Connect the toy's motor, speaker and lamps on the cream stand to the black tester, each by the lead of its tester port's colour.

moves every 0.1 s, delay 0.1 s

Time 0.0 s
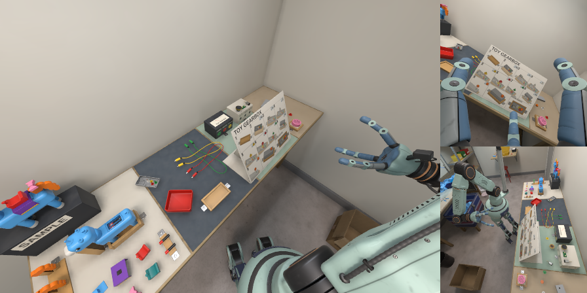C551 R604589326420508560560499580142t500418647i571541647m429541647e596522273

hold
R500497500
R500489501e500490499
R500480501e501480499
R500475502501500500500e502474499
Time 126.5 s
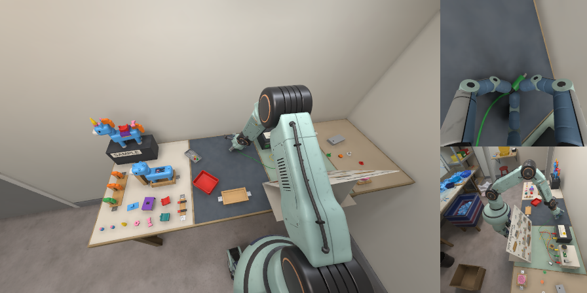C551 R525684404484586549569474567012t500488632i517509632m491507633e540556329

Rt500499501m500499500
Rt500502498i496498498m503496497
Rt500503498i495497498m504496496
R500503503
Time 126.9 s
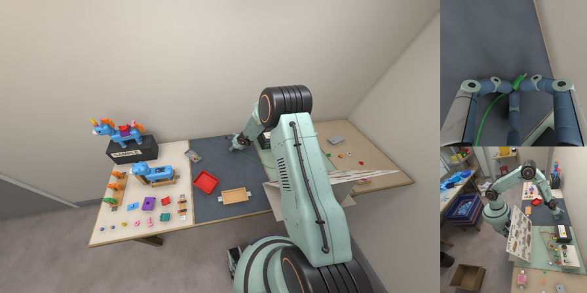C551 R525684405484586549569474567010t500488632i515508631m492506632e540556329

R500497503
R501492503
R501488502t500504498i497499499m505496497
R500488500
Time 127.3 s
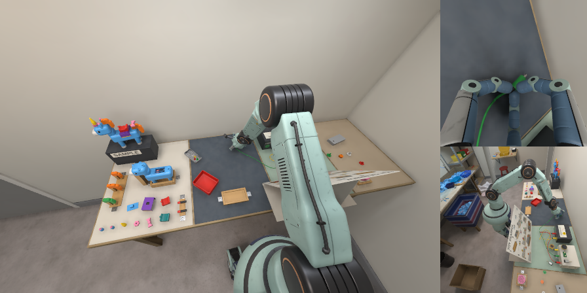C551 R525681405485586549569474567007t500489632i512506630m492506632e540554328

R500489500i499500500m504496497
R500492500t500504498i499499500m505495496
R500495500t500505497i498499499m506495495
Ri497498499m507494495
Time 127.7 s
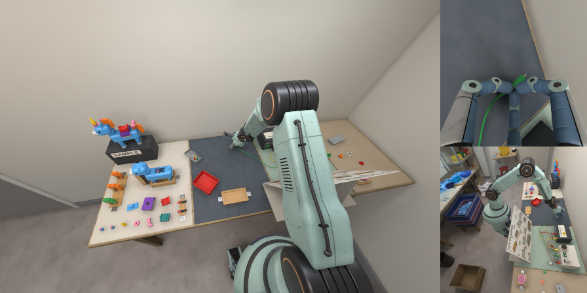C551 R525678405485586549569474567005t500490632i511506629m492506633e540551326

Rt500505497
Rt500505497
Rt500506497
Rt500504498i502501501m505495496
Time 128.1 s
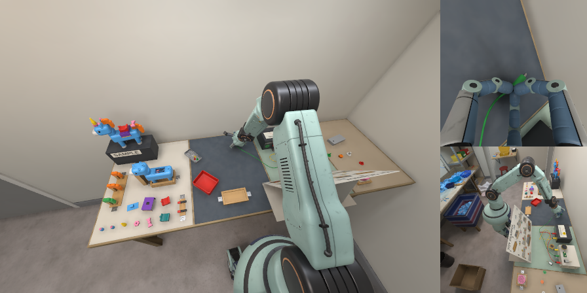C551 R525677405485586549569474567003t500491632i508505629m493507633e540551326

R502498498i501501501
R505495496501500501500
R510491493
R516487488501500501500t500505497i499500500m506494495
R524485482501501502500i498499500m507493495
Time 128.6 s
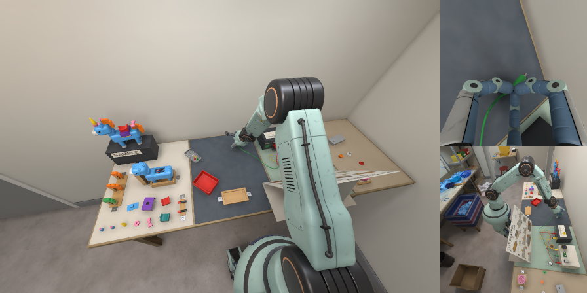C551 R528674402484585550569474567004t500491632i509505629m493507633e543547324

R531486477501502502500t500506497i498499499m507493494
R537488473502503502500t500505497i500499500m506494495
R540492471502504501500i501500500
R542496472502504500500t500504498i501501501m506494496
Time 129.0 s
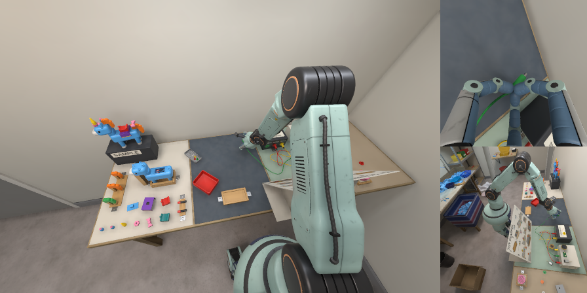C551 R543668392483583553573474564002t500491633i508504629m493507634e552538318

R544499474502505500500
R545502478503506499500
R544504484504506497500
R540507490504506497500
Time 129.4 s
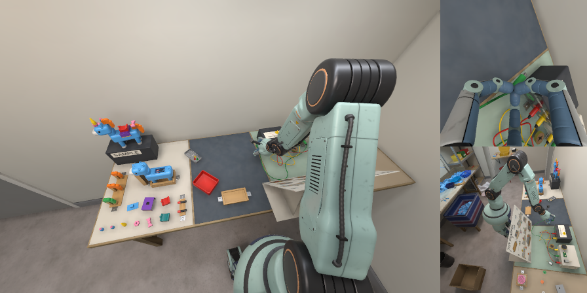C551 R562668382488581558577471557003t500491633i509505630m493507634e562536316

R534510495503505497500
R524512500502504497500
R516513504
R508512506501501499500
